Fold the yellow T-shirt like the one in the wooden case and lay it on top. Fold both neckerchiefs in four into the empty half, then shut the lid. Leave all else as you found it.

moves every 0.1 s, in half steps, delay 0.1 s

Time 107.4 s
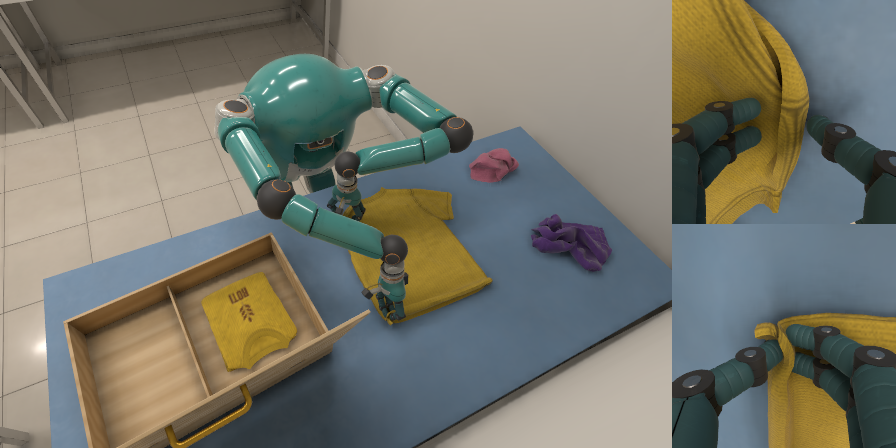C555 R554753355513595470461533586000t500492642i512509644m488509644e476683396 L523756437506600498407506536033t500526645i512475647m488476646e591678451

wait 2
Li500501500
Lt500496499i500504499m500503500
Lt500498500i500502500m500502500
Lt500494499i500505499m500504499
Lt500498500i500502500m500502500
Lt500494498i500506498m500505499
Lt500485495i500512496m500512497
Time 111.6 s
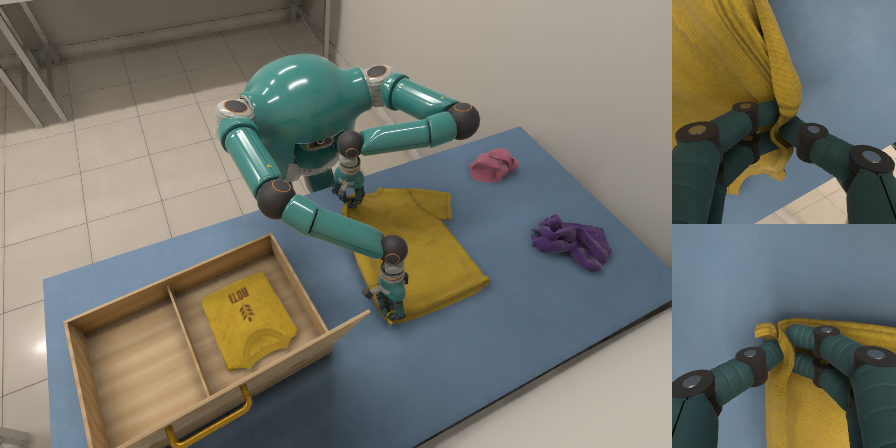C555 R554753355513595470461533586000t500492642i512509644m488509644e476683396 L525738441506600498407506536000t500505642i512493645m488494644e594666456

L510470507
L514472508
L516472509
L516474509
L516474509
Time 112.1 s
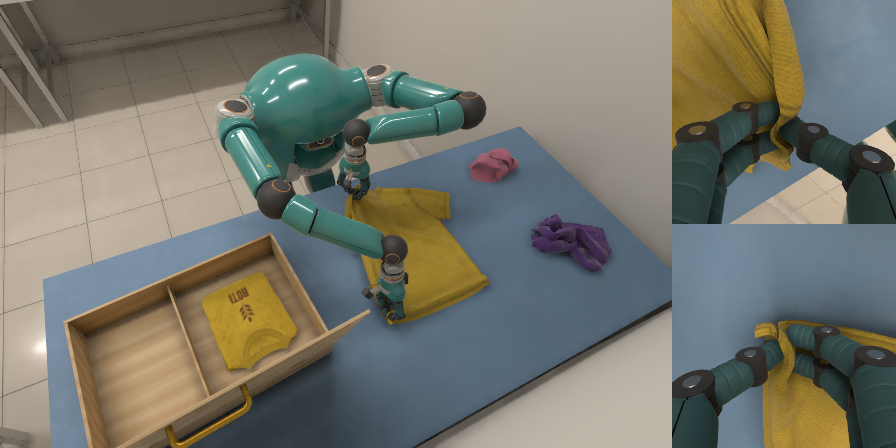C555 R554753355513595470461532586000t500492642i512509644m488509644e476683396 L528731443506600498407506536000t500505642i512493645m488494644e598662461

L516474509
L519474508
L517474510
L516476509
L509486504
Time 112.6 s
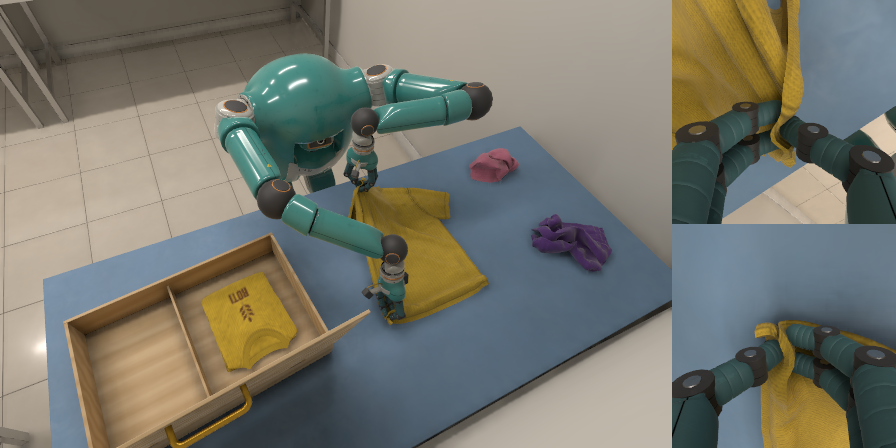C555 R554753356513595471461532586000t500492642i512509644m488509644e476683396 L533724446506600498407506535000t500505642i512493645m488494644e602659466

L502494501
L499498502
hold
hold
hold
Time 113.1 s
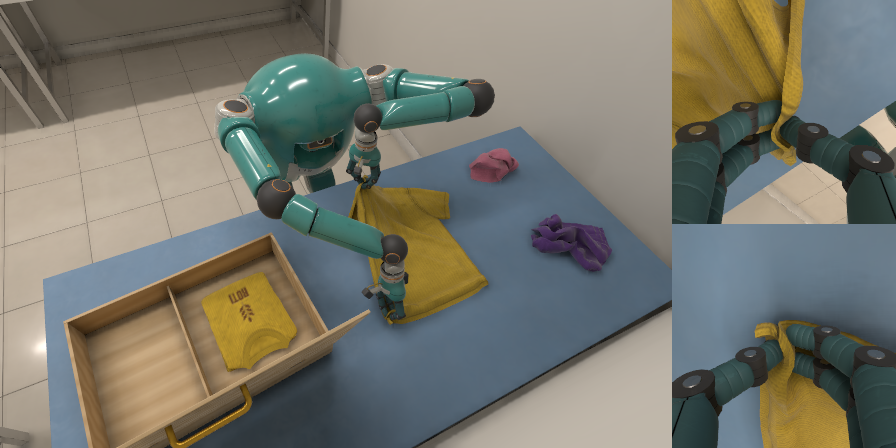C555 R554753356513595471461532586000t500492642i512509644m488509644e476683396 L534722446506600498407506535000t500505642i512493645m488494644e602659467

hold
hold
hold
hold
hold
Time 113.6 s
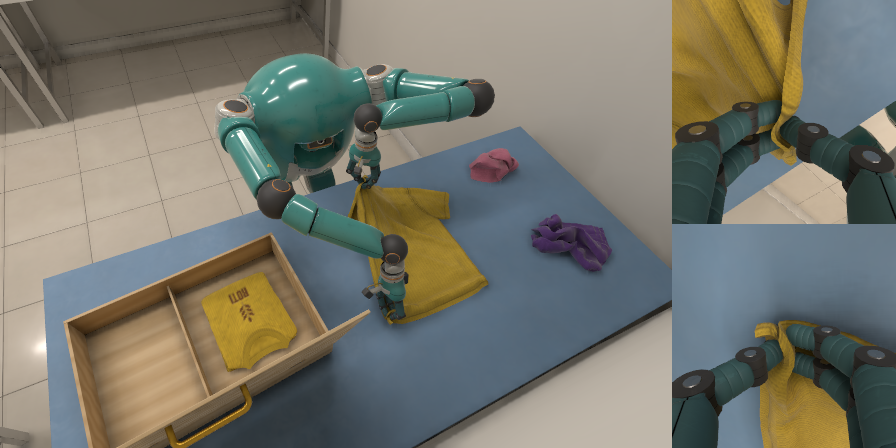C555 R554753356513595471461532586000t500492642i512509644m488509644e476683396 L534722446506600498407506535000t500505642i512493645m488494644e602659467

hold
hold
hold
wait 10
R501490496
R505478493
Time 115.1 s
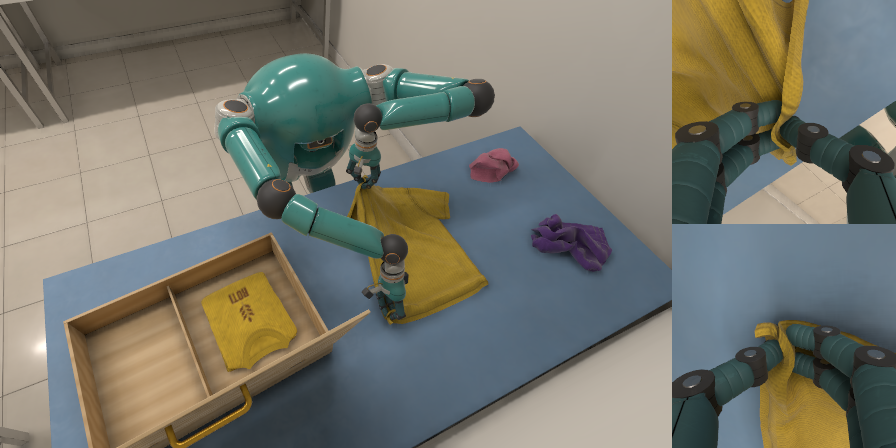C555 R554753356513595471461532586000t500492642i512509644m488509644e476683396 L534722446506600498407506535000t500505642i512493645m488494644e602659467

R506472492
R506472492
R506472492
R505472493
R505474493
